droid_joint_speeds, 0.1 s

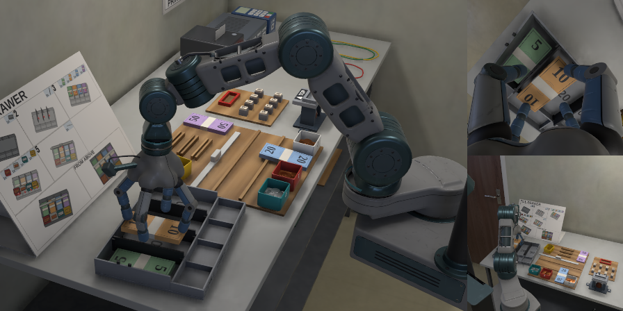R joints -58 22 31 91 -9 57 114, 479 425 77, -3 8 -100, 34 -94 -9, 96, tips 0 -57 157, 59 0 157, 0 57 157, -59 0 157. Torso joints 538. Camera -261 1213 909, 49 -69 -53, -80 -60 4

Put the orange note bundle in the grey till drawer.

[-0.01, -0.01, 0.12, 0.05, 0.04, -0.17, -0.04, 0.40, 0.000, 0.000, 0.000, -0.010, 0.000, 0.000, 0.000, 0.000, 0.000, 0.000, 0.000, 0.000, -0.001]
